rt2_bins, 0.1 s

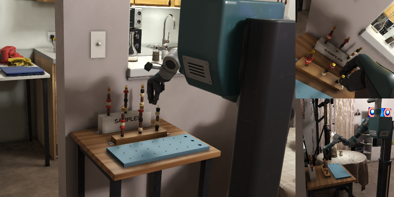R 573 -109 177, 5 0 -100, 100 -2 5, 4, tips 15 37 124, 24 55 126, 6 56 125, -10 41 59, -22 40 54. Base. Camera -636 640 574, 83 -49 -26, -50 -86 5

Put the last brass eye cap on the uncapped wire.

0 135 117 131 128 128 131 255 128 128 128 128 128 128 128 128 128 128 128 128 128 128 128 128 128 128
